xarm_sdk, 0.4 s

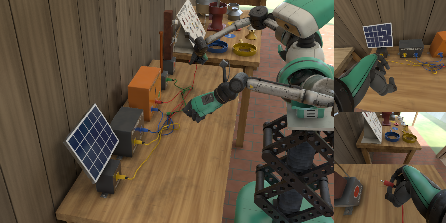R 581 -436 880, 46 -9 -88, -37 -92 -10, 3, tips 17 34 106, 18 59 108, 6 45 63, -10 43 56, -22 42 51. L 418 396 1076, 17 -39 -91, -91 -42 1, 15, tips 17 -26 107, 17 -68 107, 6 -43 74, -10 -40 66, -21 -39 60. Base. Camera 262 1528 1807, 19 -82 -53, -97 -23 0
right.set_servo_cartesian([580.9, -436.3, 879.9, -173.8, -27.5, -24.7])
right.set_gripper_position(26)
right.move_thumb(17.4, 33.7, 105.9)
right.move_index(18.3, 58.5, 107.6)
right.move_middle(6.3, 44.7, 62.9)
right.move_ring(-10.4, 42.9, 55.7)
right.move_little(-21.9, 41.6, 50.8)
left.set_servo_cartesian([418.2, 396.0, 1076.1, 179.2, -25.1, -64.5])
left.set_gripper_position(132)
left.move_thumb(16.9, -25.9, 106.8)
left.move_index(17.4, -68.4, 107.4)
left.move_middle(5.8, -43.3, 74.5)
left.move_ring(-9.7, -40.2, 65.9)
left.move_little(-21.4, -39.3, 60.0)
base.move(0.0, 0.0, 0.0)

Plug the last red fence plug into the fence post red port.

right.set_servo_cartesian([598.3, -429.5, 865.2, -171.1, -28.5, -3.8])
right.set_gripper_position(0)
right.move_thumb(19.4, 42.5, 102.3)
right.move_index(20.3, 49.5, 102.6)
right.move_middle(6.3, 44.8, 62.9)
right.move_ring(-10.2, 42.5, 55.8)
right.move_little(-21.4, 41.3, 51.1)
left.set_servo_cartesian([418.2, 396.0, 1076.4, 179.3, -25.1, -64.5])
left.set_gripper_position(130)
left.move_thumb(16.9, -25.8, 106.8)
left.move_index(17.3, -68.4, 107.3)
left.move_ring(-9.7, -40.7, 65.6)
left.move_little(-21.7, -39.4, 59.5)
base.move(0.1, -0.1, 0.0)
